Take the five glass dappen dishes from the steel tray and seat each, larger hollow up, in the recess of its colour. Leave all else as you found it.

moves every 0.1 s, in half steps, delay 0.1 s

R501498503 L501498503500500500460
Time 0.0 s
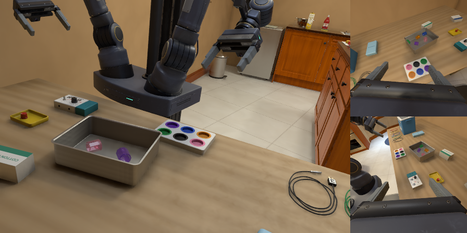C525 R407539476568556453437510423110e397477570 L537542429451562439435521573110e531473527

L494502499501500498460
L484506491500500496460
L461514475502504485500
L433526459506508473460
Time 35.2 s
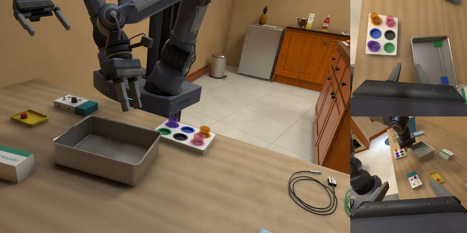C525 R407539475568556453437511423110e397477570 L480572413528591468454484413040e521485473

L441500443532492557500
L439502442533492556500
L434502439535490555500
L434504439535492548500
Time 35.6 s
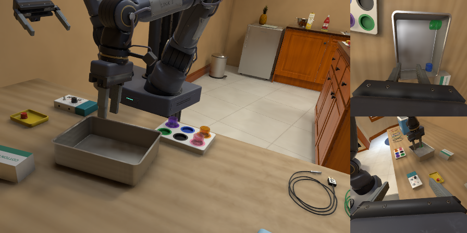C525 R407539475568556453437510423110e397477570 L467572400489599491465488407040e525493463

L430510437532494544500
L439516449527494534500
L463520472514496520500
L486518492505498507500
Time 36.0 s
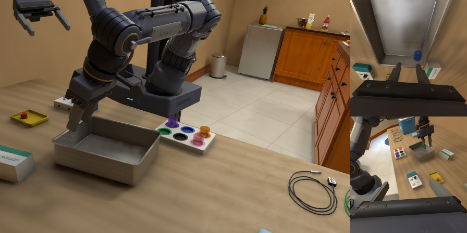C525 R407539475568556453437511423110e397477570 L454574387461591511472500404040e520512447

L496510500501500503500
hold
hold
hold
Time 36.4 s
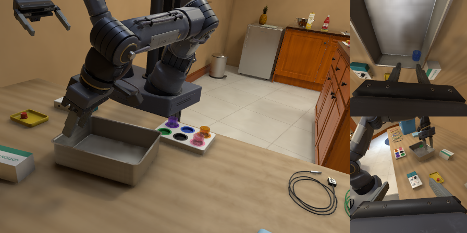C525 R407539475568556453437511423110e397477570 L452576387459591512472500404040e519515445

hold
L498510503
L494522503
L491532504
L490534506
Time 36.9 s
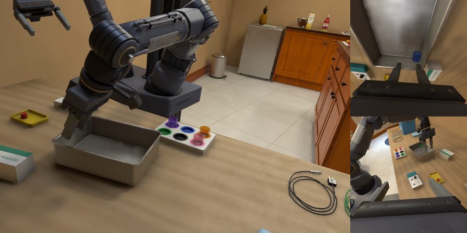C525 R407539475568556453437511423110e397477570 L452579387459591512472500404040e519516445

L493526505500498500500
L496518502
L499510502
L501508503
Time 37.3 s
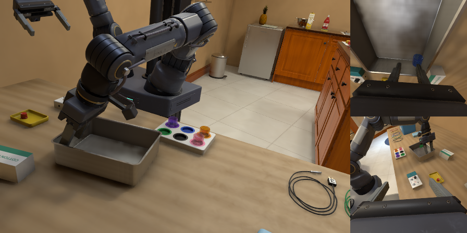C525 R407539475568556453437511423110e397477570 L450585387459591512472500404040e518518444

L502504504
L505504507
L507504516
L509504524
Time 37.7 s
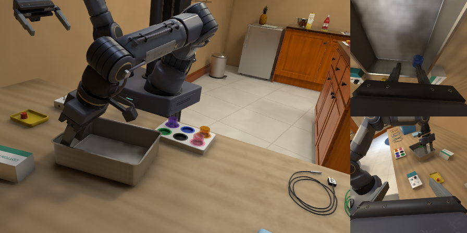C525 R407539476568556453437511423110e397477570 L450586388459590511472500404040e519518444

L512504528
L513504526
L510502519e516496505
L505502515
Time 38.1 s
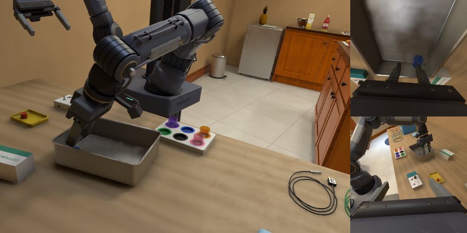C525 R407539476568556453437511423110e397477570 L452586392459591511473499404040e523514446

L502496508
L502490504
L501488491
L500492479
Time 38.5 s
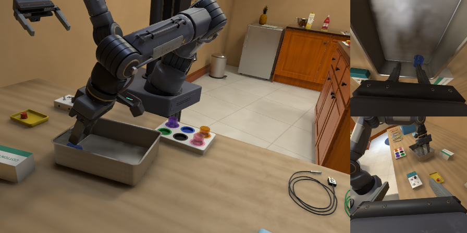C525 R407539475568556453437511423110e397477570 L453585394459591512473500404040e524514447

L501496475
L502496476
L501498487
L500498496
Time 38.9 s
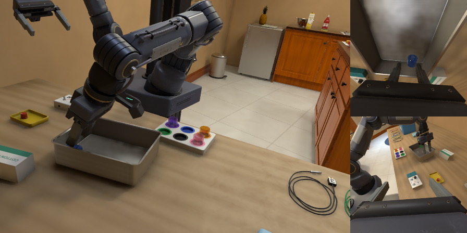C525 R407539475568556453437511423110e397477570 L453584388459591512472500404040e522517445

hold
hold
hold
L500508500
L500518500
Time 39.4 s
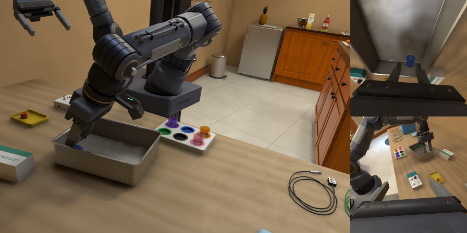C525 R407539475568556453437511423110e397477570 L453584388459591512472500404040e521517444

L498528499
L498532499
L500524500
L500512500
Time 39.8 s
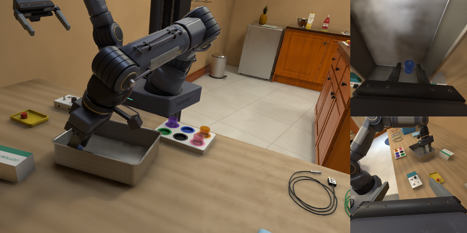C525 R407539475568556453437511423110e397477570 L453591387459591512472500404040e521520443

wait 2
L501498503
hold
L501498503500502500483
hold
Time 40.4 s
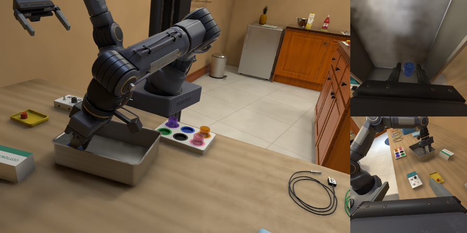C525 R407539475568556453437511423110e397477570 L453592387459591512472500404040e521521443

hold
hold
hold
hold
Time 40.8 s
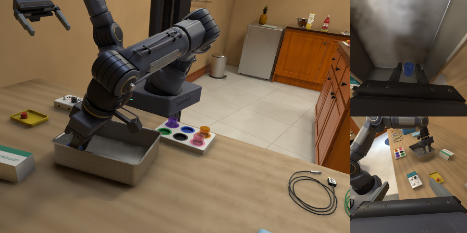C525 R407539475568556453437511423110e397477570 L453592387459591512472500404030e521521442

hold
L499490502
L501478503498500499500
L502450504497500494500
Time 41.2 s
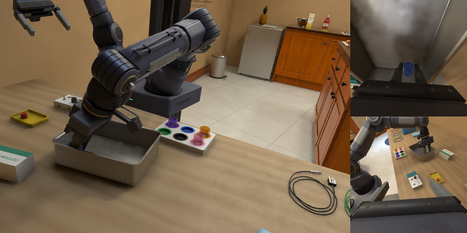C525 R407539475568556453437511423110e397477570 L453590387460591512472500404029e521520443

L509428508494500487500
L536422521490500473500
L564430537487500463500
L583448548483502453500
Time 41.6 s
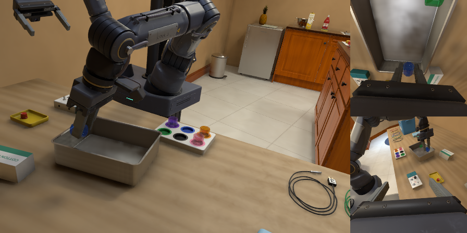C525 R407539475568556453437511423110e397477570 L458577390473596507472499404029e520511447

L588472551482502448500
L590486552481502445500
L588492551481502445500e502454545
L588498551482502443500
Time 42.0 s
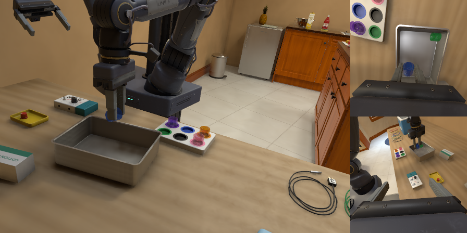C525 R407539475568556453437511423110e397477570 L477571400510599493469496405029e521495460

L586500552483502442500
L586504552481502441500
L586504552481500441500
L587508553482500443500
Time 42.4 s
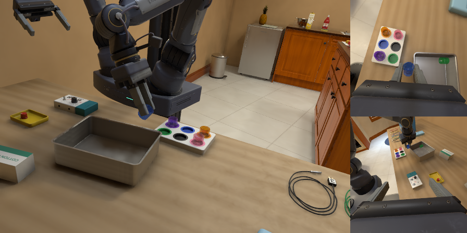C525 R407539475568556453437511423110e397477570 L497572412553582478467497406029e519487469

L589510554484500444500
L591516555484500447500
L586522552487500454500
L570536543490500464500
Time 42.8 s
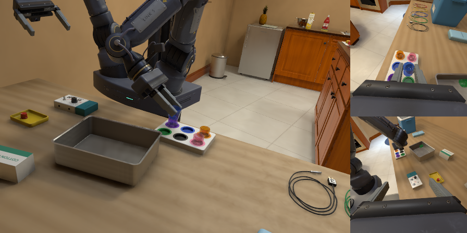C525 R407539475568556453437511423110e397477570 L514574422577557471466498406029e517487469

L551546532492500474500e480534459
L527536518496500486500
L508520507500500496500
L501508503
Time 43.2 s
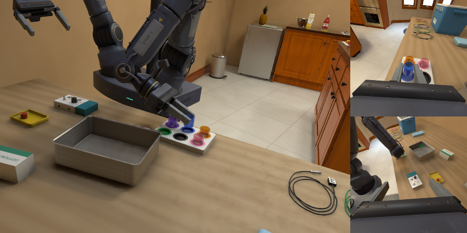C525 R407539475568556453437511423110e397477570 L523582427585542469465500406029e513492463

L499504502
hold
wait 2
L501500503
L501504503
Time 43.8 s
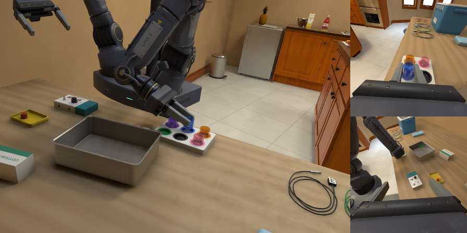C525 R407539475568556453437511423110e397477570 L523583427585542469465500406029e513493462

L499508502
L499510502
L501510503
L501510503
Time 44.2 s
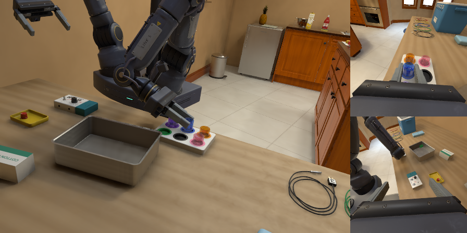C525 R407539475568556453437511423110e397477570 L522585427585542469465500406029e512494461

L501510503
L502508501
L502510501
L501510503
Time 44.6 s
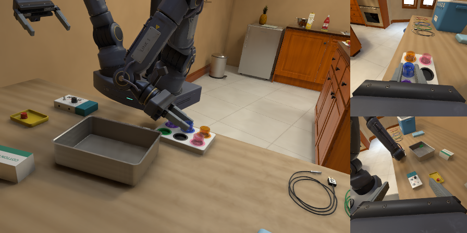C525 R407539475568556453437511423110e397477570 L523587427585542469465500406029e511495459

L502498501
hold
L501500503
hold
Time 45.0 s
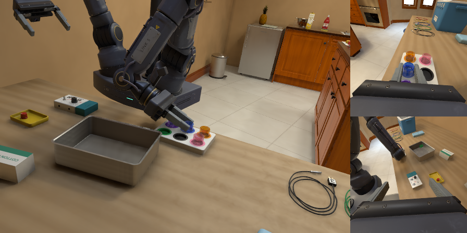C525 R407539475568556453437511423110e397477570 L523587427585542469465500406029e511495459

hold
hold
L499498502500500500511
hold
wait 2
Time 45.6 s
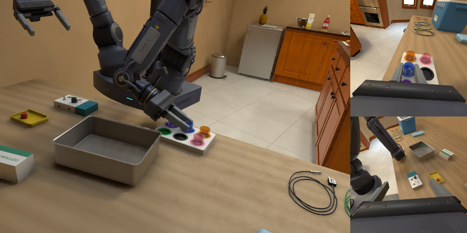C525 R407539475568556453437511423110e397477570 L522587427585542469465500406029e511495459

hold
L502500501
L502498501
L502488501
L499474502499500502500
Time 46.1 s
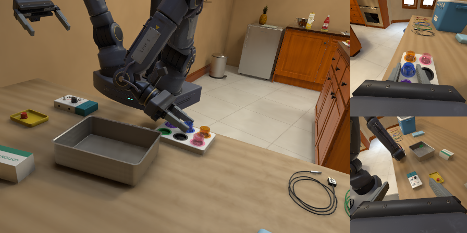C525 R407539475568556453437511423110e397477570 L523587427585542469465500406040e511495459

L492452493488496514500
L484434479474492529500
L474442462467488541500
L463462449463484548500
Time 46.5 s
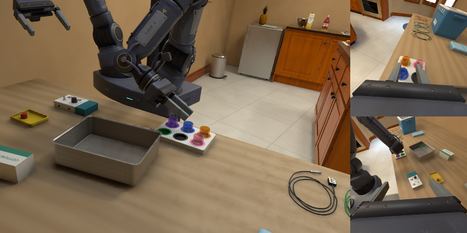C525 R407539476568556453437511423110e397477570 L520576424580550466470483406040e516488467

L459478442461482551500
L458486444463478552500
L461490448466476554500
L461494448470474556500
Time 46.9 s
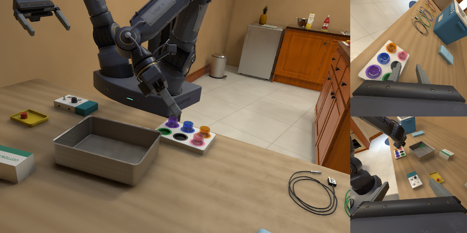C525 R407539475568556453437511423110e397477570 L511572411562567461497452413040e521484474

L463496449473472558500
L463496451476470558500
L463498451479466557500
L463500451483466557500
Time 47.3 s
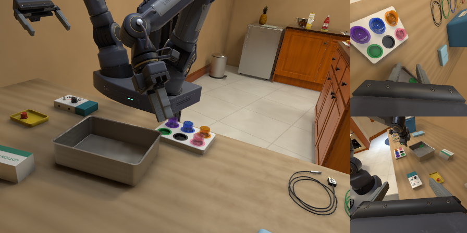C525 R407539475568556453437511423110e397477570 L503571400540581457538443427040e524483476

L461500448487464559500
L459500447489464559500
L457500446495464557500e512522470
L455502442497462558500
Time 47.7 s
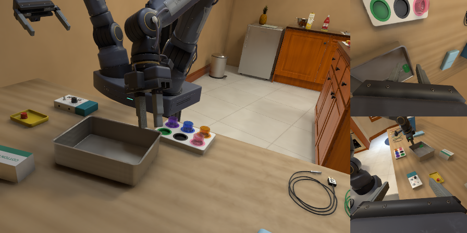C525 R407539475568556453437511423110e397477570 L494572388514589457577463448040e526485473

L455508437501464554500
L454510436504468549500
L468514456504480533500
L482518478501490514500
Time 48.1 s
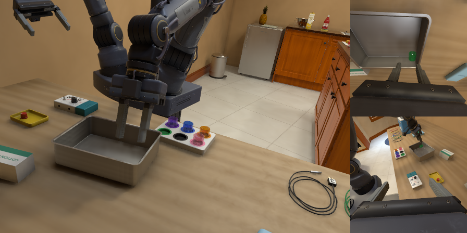C525 R407539475568556453437511423110e397477570 L485574375491591459595496470040e527493464

L494512494500496504500
L497506501
hold
hold
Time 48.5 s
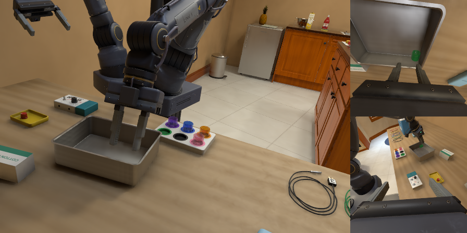C525 R407539475568556453437511423110e397477570 L483576373488591460596500473040e527495461

hold
L501508498
L499520495
L498532492
L496536491
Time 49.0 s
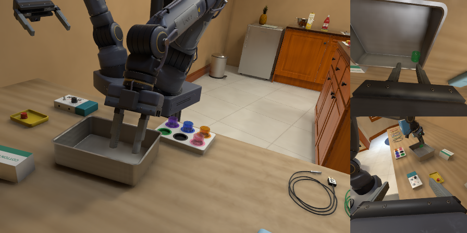C525 R407539475568556453437511423110e397477570 L484579372489591459596500473040e526497460

L497528494
L498516499
L500508500
L499506502
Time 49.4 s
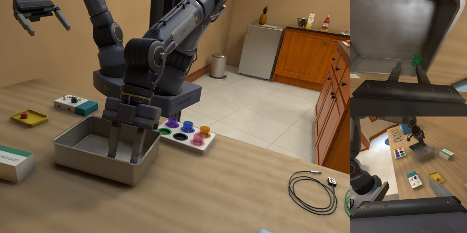C525 R407539475568556453437511423110e397477570 L483585371488591460596500473040e525499457

L499504502
L495502504
L489502507
L484502512
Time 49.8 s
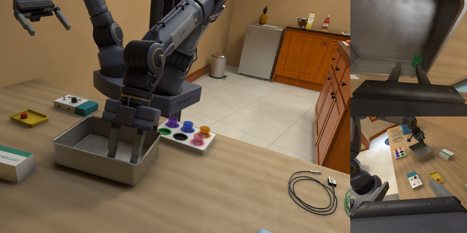C525 R407539475568556453437511423110e397477570 L482586370489591459596500473040e525500456

L480502514
L479502513
L482502511
hold
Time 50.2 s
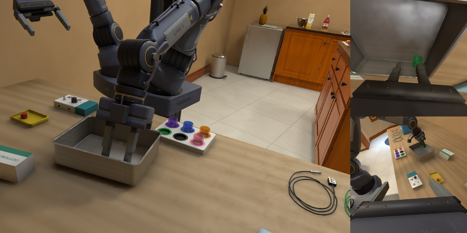C525 R407539475568556453437511423110e397477570 L479586372489591459596500473040e523499457

L497496505
L501490503
L512488503
L526490503
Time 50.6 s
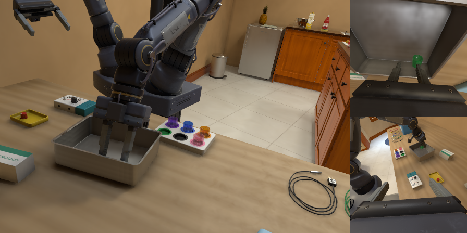C525 R407539475568556453437511423110e397477570 L478585373489591459596500473040e523498457

L528494504
L523496504
L517498503
hold
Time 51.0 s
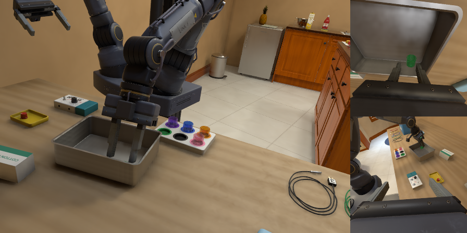C525 R407539475568556453437511423110e397477570 L483584373489591459596500473040e525497459

hold
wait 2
L502508501
L502518501
L502528501
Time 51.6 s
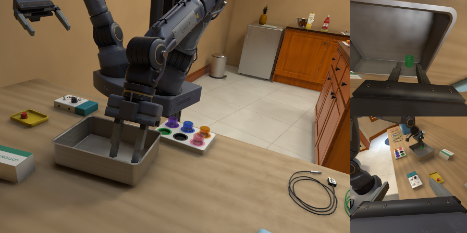C525 R407539475568556453437511423110e397477570 L484585373489591460596500473040e525498458

L501532503
L502524504e502514489
L501512503e504508493
L501504503e500504496
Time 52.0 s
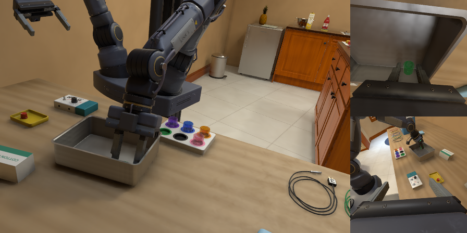C525 R407539475568556453437511423110e397477570 L484591373489591459596500473040e525500457

Le498502499
hold
hold
L499496502500498500483
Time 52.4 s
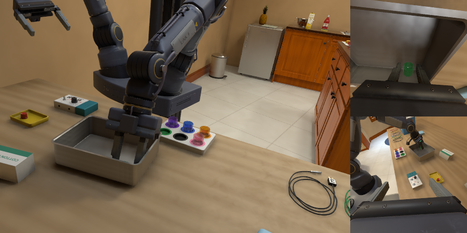C525 R407539475568556453437511423110e397477570 L484592373489591460596500473040e526500456

hold
hold
hold
hold
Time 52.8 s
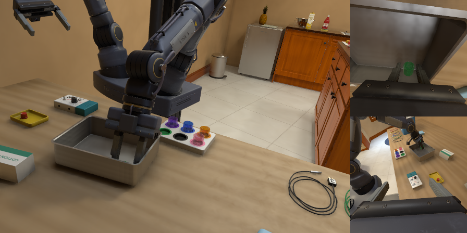C525 R407539475568556453437511423110e397477570 L484591373489591459596500474040e525500456

hold
hold
L502490504
L503478506
L506452517498504496500
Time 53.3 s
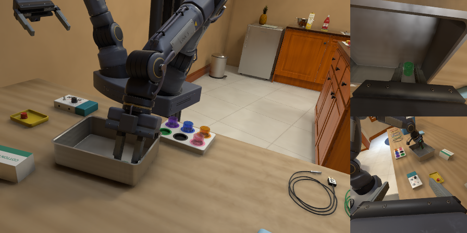C525 R407539475568556453437511423110e397477570 L484591373489591460596500474029e525500457

L511430529494510490500
L519432543493524473500
L526450554489538455500
L527464557490544446500
